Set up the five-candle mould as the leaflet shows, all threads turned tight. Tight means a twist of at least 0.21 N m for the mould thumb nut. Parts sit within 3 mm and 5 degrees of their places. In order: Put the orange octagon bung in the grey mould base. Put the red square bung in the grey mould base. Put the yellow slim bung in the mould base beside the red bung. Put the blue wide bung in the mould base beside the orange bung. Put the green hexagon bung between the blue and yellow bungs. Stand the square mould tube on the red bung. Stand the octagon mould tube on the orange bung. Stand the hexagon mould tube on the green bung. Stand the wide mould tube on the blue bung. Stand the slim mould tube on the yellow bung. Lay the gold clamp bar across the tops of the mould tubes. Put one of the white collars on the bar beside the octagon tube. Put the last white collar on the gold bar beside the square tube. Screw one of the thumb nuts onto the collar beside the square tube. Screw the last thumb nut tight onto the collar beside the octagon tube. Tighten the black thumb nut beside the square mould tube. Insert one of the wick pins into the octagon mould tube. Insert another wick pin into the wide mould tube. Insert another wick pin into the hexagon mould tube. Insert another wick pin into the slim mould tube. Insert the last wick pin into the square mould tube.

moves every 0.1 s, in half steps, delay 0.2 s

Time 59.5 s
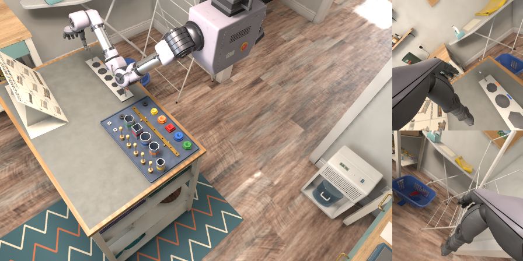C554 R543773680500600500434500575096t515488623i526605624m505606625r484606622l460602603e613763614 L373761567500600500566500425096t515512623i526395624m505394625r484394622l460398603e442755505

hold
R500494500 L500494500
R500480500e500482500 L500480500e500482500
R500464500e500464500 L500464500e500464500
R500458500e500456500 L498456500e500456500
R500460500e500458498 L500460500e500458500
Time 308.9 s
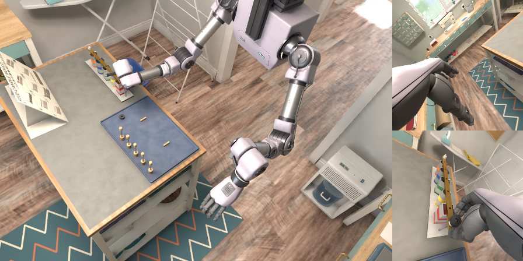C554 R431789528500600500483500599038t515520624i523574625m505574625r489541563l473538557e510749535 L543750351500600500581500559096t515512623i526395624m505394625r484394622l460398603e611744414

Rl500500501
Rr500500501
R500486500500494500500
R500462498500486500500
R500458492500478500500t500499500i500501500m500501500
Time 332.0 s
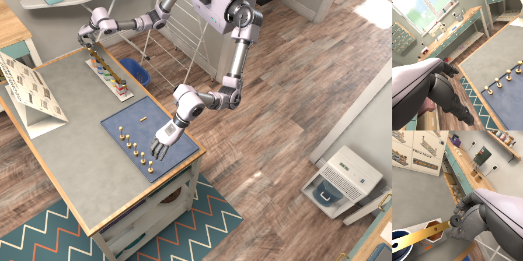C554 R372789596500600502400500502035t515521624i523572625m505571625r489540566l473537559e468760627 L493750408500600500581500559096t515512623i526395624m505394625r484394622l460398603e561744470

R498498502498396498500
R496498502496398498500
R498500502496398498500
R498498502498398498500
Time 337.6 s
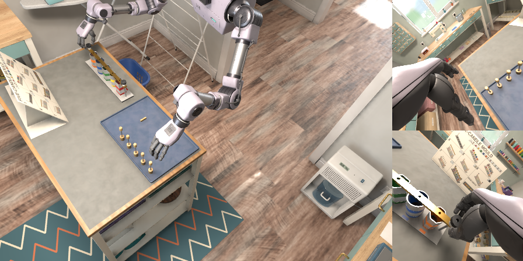C554 R372789596500600502441501419035t515522624i523572625m505572625r489540566l473538559e461750647 L493750408500600500581500559096t515512623i526395624m505394625r484394622l460398603e561744470

R496498502498398496500m500499500
R498498500498410496500t500504500i500497500m500496500
R500496498498428498500t500505500i500496500m500495500
R502498498500456498500i500496500m500495500
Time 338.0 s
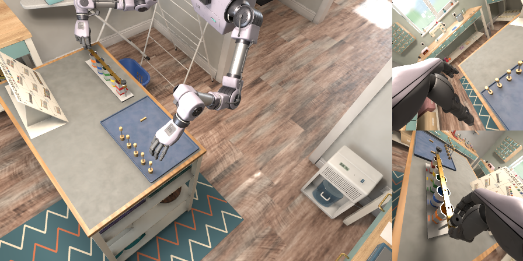C554 R372789597499600501514501401035t515522624i523572625m505571625r489540566l473538559e446740638 L493750408500600500581500559096t515512623i526395624m505394625r484394622l460398603e561744470

R500498498502482498500t500504500i500496500m500495500
Rt500504500i500496500
R502500500500500498500t500501500i500499500m500499499
Rt500506498i500498499m500497498r500501499l500500499
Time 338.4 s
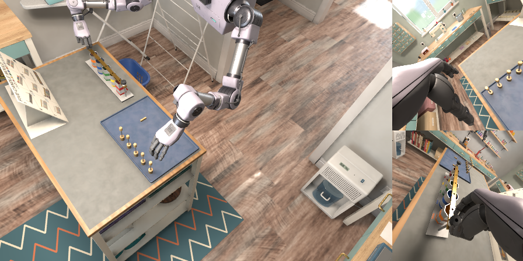C554 R372789597499600500541500409025t515526624i522567625m505566626r489540566l473538559e438733626 L493750408500600500581500559096t515512623i526395624m505394625r484394622l460398603e561744470

Rt501512497i500495499m500494498r500500497l500500497
R500500500500520500500t501514496i500494498m500493497
R500500500500546500500i499493498m500492497r500500497l500500498
R500500502502570500500t501514497r500500497l500500498
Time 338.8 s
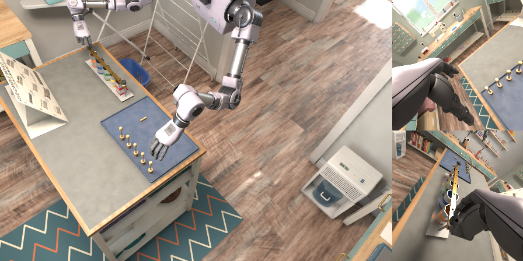C554 R372789597500600500538500408024t515527624i522566625m505565625r489540564l473538557e438732625 L493750408500600500581500559096t515512623i526395624m505394625r484394622l460398603e561744470

R500500502500590500500t502514497m500492498r500500497l500500498
R502500500500602500500r500500497l500500498
R502500500500606502500
R502500500498606502500r500501497l500501498
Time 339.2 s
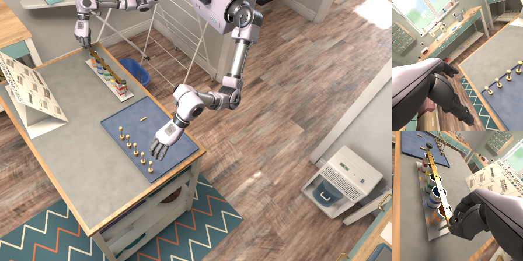C554 R372789597501600501483501401023t515528624i522567625m505566625r489540560l473538555e448742640 L493750408500600500581500559096t515512623i526395624m505394625r484394622l460398603e561744470

R502500500498604502500
R500502498500604502500
R500502498500604502500r500501499l500501498
R500500500502602500500
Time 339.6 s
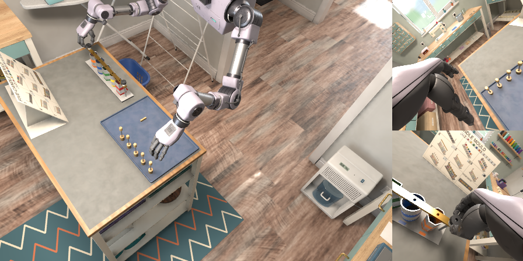C554 R372789596501600500418501443023t515528624i522567625m505566626r488541557l473538553e462751647 L493750408500600500581500559096t515512623i526395624m505394625r484394622l460398603e561744470

R500500500502604500500
R500500498502606500500r500501499l500501500
R500500498502606500500
R500500498504606500500
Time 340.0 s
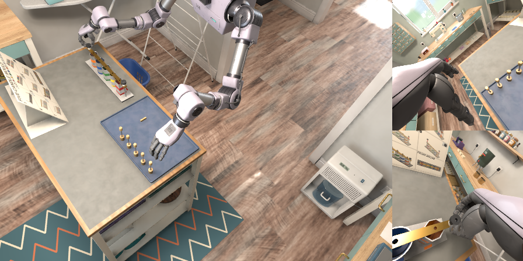C554 R372789596501600499401501516023t515528624i522567625m505566626r488542556l472539551e468759629 L493750408500600500581500559096t515512623i526395624m505394625r484394622l460398603e561744470

R500500498504604500500
R500500498502604500500
R500500500502604500500
R498500500502604498500
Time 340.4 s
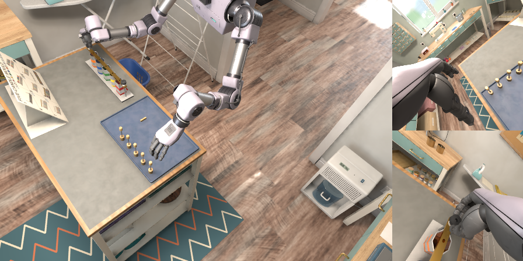C554 R372789596500600499442501581023t515528624i522567625m505565626r488543555l472540551e463756609 L493750408500600500581500559096t515512623i526395624m505394625r484394622l460398603e561744470

R498500500502604498500t502512497i500494499m500493497
R500500500502588498500t501506499i500497500m500497499
R500500500502574500500t501500500i500501500m500500501
R500500500500546500500m500501500
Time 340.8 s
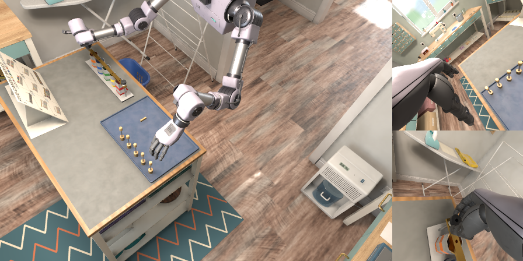C554 R372789596500600500515500599023t515528624i522566625m505565625r488543555l472540551e448740595 L493750408500600500581500559096t515512623i526395624m505394625r484394622l460398603e561744470

Rt500499500i500501500
R502500500500486498500i500501500m500500499
R502500500500458500500t500498500i500502500m500501500
R502502498500434500500t500495500i500505500m500505500r500499502l500499501
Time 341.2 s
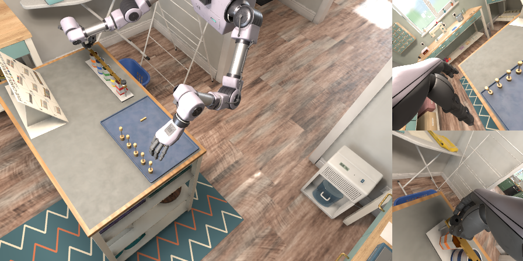C554 R371789596500600500540500592027t515526625i522568625m505567626r488543555l472540551e439724590 L493750408500600500581500559096t515512623i526395624m505394625r484394622l460398603e561744470

R502502498500412500500t500496500r500499505l500499504
R500500498500398500500r500498507l500499504
R502500502500394500500i500499500r500498506l500499505
R502500502500398500500i500499500r500499505l500499504
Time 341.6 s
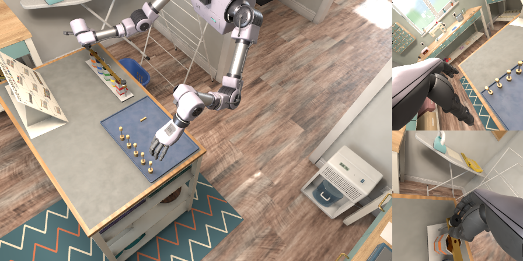C554 R372789596501600500486500599035t515522625i523572625m505572626r488541559l473539554e450742596 L493750408500600500581500559096t515512623i526395624m505394625r484394622l460398603e561744470

R502500500500398502500l500499503
R500500500498396502500r500500502l500499502
R500500502498396500500
R500500502498398500500r500500501
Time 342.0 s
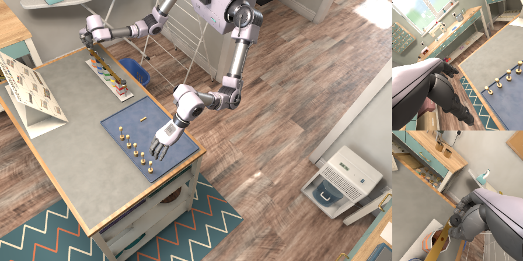C554 R372789596501600501420500560035t515521625i523572625m505572626r489540565l473538559e464757610 L493750408500600500581500559096t515512623i526395624m505394625r484394622l460398603e561744470

R500500500498394500500
R500498500498394500500
R500498502498396500500
R500500502498400498500
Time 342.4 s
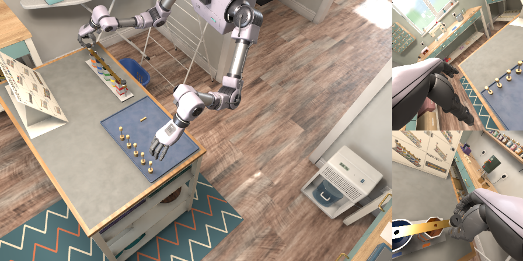C554 R372789596500600501401501485035t515521625i523572625m505572626r489540566l473537559e468759632 L493750408500600500581500559096t515512623i526395624m505394625r484394622l460398603e561744470

R498500502496398498500
R496498502496398498500
R496496504498400498500
R496498502498398498500
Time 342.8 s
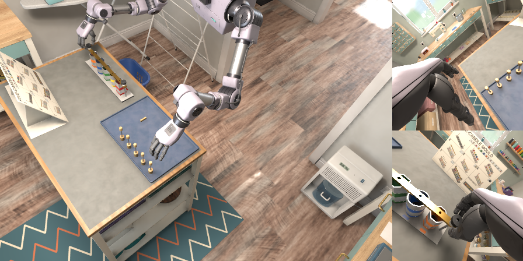C554 R372790596500600501440501420035t515521625i523572625m505572626r489540566l473537559e461750647 L493750408500600500581500559096t515512623i526395624m505394625r484394622l460398603e561744470

R498498500498396498500t500501499m500498499
R500498498498408496500t500505499i500497500m500495499
R500496498500424496500t500505500i500496500m500494500
R502496498500450498500i500496500
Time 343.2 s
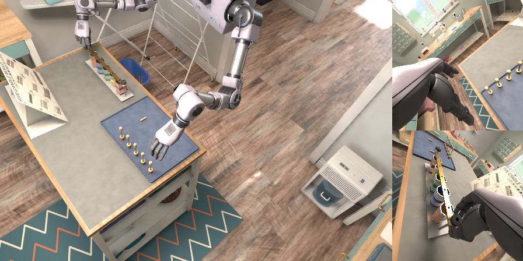C554 R372789597499600501513501401034t515522624i523571625m505571625r489540566l473537559e447741638 L493750408500600500581500559096t515512623i526395624m505394625r484394622l460398603e561744470

R502498498500478498500t500503500i500496500m500495500
Rt500499500i500496500m500499500
Rt500504499i500499500m500498499r500500499
Rt501509498i500498499m500496498r500500497l500500498
